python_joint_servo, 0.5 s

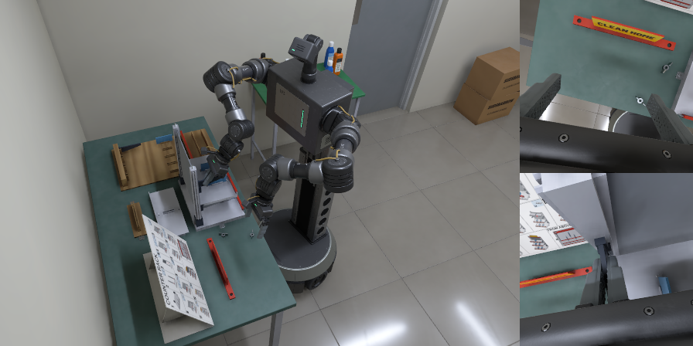R joints 117 -13 -121 91 -69 -6 28, 588 8 1140, 56 -15 -82, -26 -97 0, 5. L joints 112 41 -117 115 -66 -7 -31, 544 289 1108, 31 0 -95, -22 -97 -7, 110. Torso joints 862. Base. Camera 1158 1082 2428, -44 -55 -72, -80 60 3
right.servo_j([2.033, -0.232, -2.112, 1.596, -1.210, -0.105, 0.488])
right.gripper.move(0.005)
left.servo_j([1.958, 0.719, -2.048, 2.015, -1.159, -0.129, -0.546])
left.gripper.move(0.110)
torso.move(0.862)
base.move(0.000, 0.000, 0.000)

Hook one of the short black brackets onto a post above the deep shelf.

right.servo_j([2.007, -0.238, -2.125, 1.589, -1.202, -0.126, 0.492])
right.gripper.move(0.000)
left.servo_j([1.958, 0.719, -2.048, 2.014, -1.158, -0.128, -0.547])
